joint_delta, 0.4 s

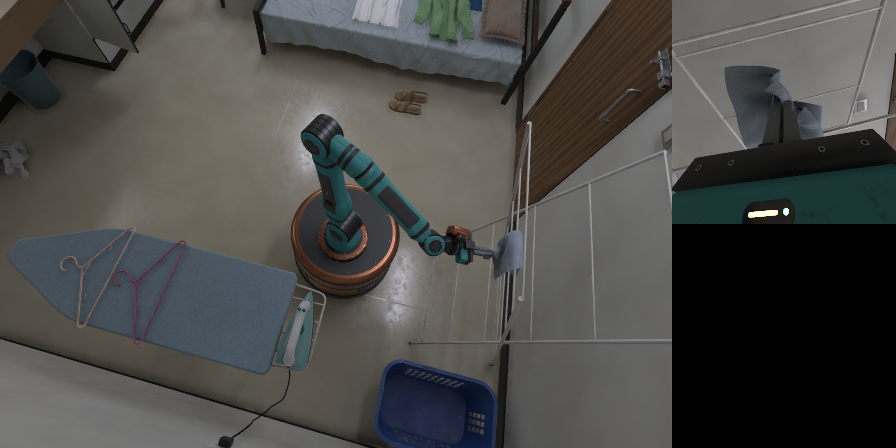R joints -68 -17 135 118 34 -128, 175 568 965, -14 98 -16, -99 -14 0, 2. Camera 750 101 2223, -39 -8 -92, -25 97 2

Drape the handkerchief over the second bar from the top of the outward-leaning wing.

R525451508480526536498
